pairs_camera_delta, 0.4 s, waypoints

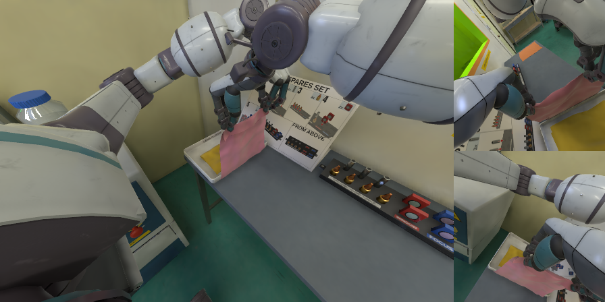R 1 -80 442, 1 70 71, -66 -54 53, 0, tips 21 46 154, 30 63 155, 5 60 155. L 137 -158 525, 0 70 71, -66 -53 53, 0, tips 21 -46 154, 30 -64 155, 5 -63 156. Base. Head 48 45. Camera 484, 0 -71 -71

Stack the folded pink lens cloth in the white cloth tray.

R: position x=-91 y=-14 z=+135 rotation rx=-0.3 ry=-0.3 rz=+0.3 thumb thumb_x=+1 thumb_y=+11 thumb_z=-3 index index_x=-1 index_y=-9 index_z=-3 middle middle_x=+0 middle_y=-2 middle_z=-1 | L: position x=-92 y=-14 z=+134 rotation rx=+0.4 ry=-0.4 rz=+0.4 thumb thumb_x=+2 thumb_y=-14 thumb_z=-4 index index_x=-1 index_y=+10 index_z=-4 middle middle_x=+1 middle_y=+4 middle_z=-2 | base forward=+0 left=+0 turn_left=+0.0
